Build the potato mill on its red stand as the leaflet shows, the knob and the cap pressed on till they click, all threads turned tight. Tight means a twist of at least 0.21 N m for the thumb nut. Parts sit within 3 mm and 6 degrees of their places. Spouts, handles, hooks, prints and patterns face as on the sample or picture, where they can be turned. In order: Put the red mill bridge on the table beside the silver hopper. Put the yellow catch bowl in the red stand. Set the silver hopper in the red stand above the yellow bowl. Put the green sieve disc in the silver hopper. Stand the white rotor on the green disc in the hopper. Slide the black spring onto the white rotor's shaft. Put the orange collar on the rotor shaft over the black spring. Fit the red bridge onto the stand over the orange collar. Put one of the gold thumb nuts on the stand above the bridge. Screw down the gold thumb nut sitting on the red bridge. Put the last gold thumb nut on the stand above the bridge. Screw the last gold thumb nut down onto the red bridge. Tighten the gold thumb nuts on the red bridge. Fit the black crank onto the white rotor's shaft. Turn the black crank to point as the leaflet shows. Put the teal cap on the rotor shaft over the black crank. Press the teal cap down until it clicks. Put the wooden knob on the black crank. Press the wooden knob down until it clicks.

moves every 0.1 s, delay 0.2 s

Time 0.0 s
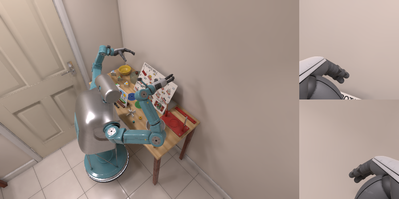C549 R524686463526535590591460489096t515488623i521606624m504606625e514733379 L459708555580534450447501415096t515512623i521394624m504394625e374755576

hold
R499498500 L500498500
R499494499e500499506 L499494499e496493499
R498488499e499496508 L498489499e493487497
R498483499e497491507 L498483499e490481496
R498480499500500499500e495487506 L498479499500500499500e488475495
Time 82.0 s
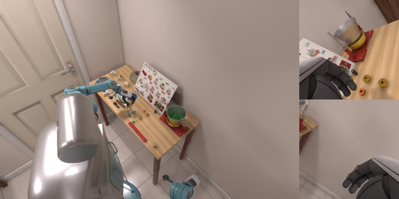C549 R549730309498600501583501555040t516520624i524575625m507575625e505708232 L460764475509600500400509501030t515476625i524431625m507431625e380697434

L501523500
L500523500
L500520500
L500515500
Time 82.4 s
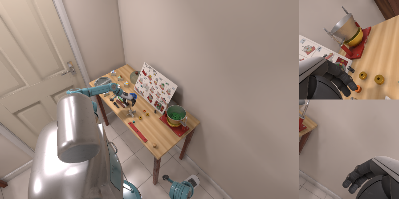C549 R549730309498600501583501555040t516520624i524575625m507575625e505708232 L460771475509600500400509501030t515476625i524431625m507431625e383701434

L499510500
hold
L500501500
hold
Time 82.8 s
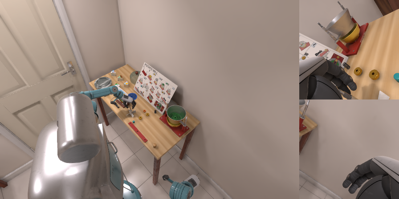C549 R549730309498600501583501555040t516520624i524575625m507575625e505708232 L460778475509600500400509501030t515476624i524431625m507431625e385705432

hold
Lt500494500i500504500m500505500
hold
Lt500494500i500505500m500506500
Lt500495500i500505500m500506500
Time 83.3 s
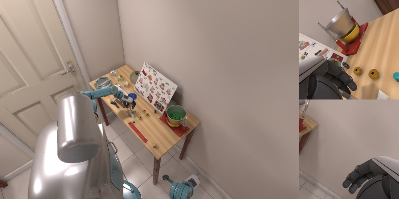C549 R549730309498600501583501555040t516520624i524575625m507575625e505708232 L460779475509600500400509501026t515474625i524433625m507433626e385705432

Lt500496500i500505500m500506500
Lt500495500i500505500m500506500
Lt500495500i500505500m500506500
Lt500495500i500505500m500506500
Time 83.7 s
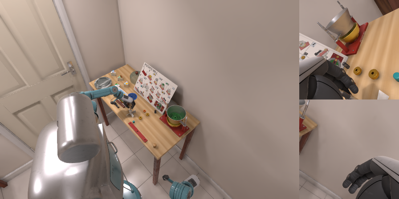C549 R549730309498600501583501555040t516520624i524575625m507575625e504708232 L460778475509600500400509501013t515467625i524439625m507440626e385705432

Lt500495500i500505500m500506500
Lt499500500i500505500m500501499
Li500505500
Lt500495498i499501499m499504498
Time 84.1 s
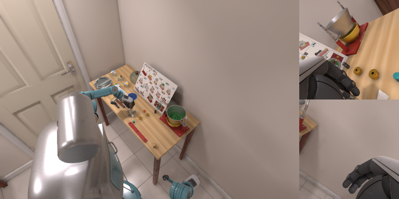C549 R549730309498600501583501555040t516520624i524575625m507575625e504708232 L460778475509600500400509501004t516464625i524444625m507446627e385705432

Lt501490497i499501498m499506498
Li499501499
hold
Lt500493498i499504499m500504499
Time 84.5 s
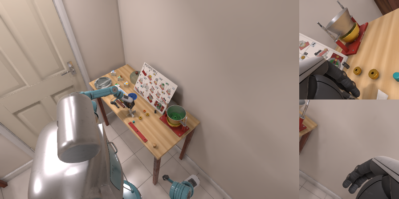C549 R549730309498600501583501555040t516520624i524575625m507575625e504708232 L460779475509600500400509501001t516462624i524446625m506447625e385705432

hold
hold
hold
L500499500501500500500e503516488
L500499501e508531477
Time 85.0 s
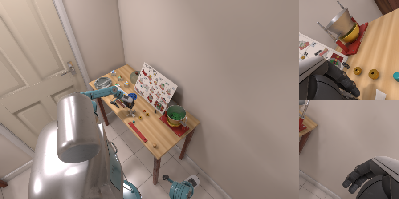C549 R549730309498600501583501555040t516520624i524575625m507575625e505708232 L460779475509600500400509501000t516462624i524445625m506448626e385705432

Le515536474
Le520534475
Le525531476
L500500501e529528478
